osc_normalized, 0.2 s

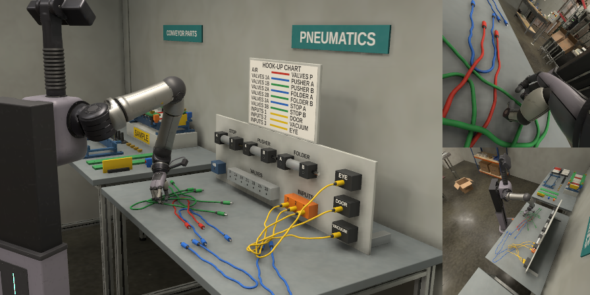R 326 -219 863, 4 -20 -98, -98 -22 0, 12, tips 14 22 90, 14 57 92, 5 37 62, -8 34 56. Base. Camera -1099 -1292 1488, 84 49 -23, 51 -86 1

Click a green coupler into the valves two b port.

[0.004, 0.000, -0.021, 0.000, 0.000, 0.000, 0.70, 0.000, 0.000, 0.000, 0.000, 0.000, 0.000, 0.000, 0.000, 0.000, 0.000, 0.000, 0.000, 0.000, 0.000, 0.000]
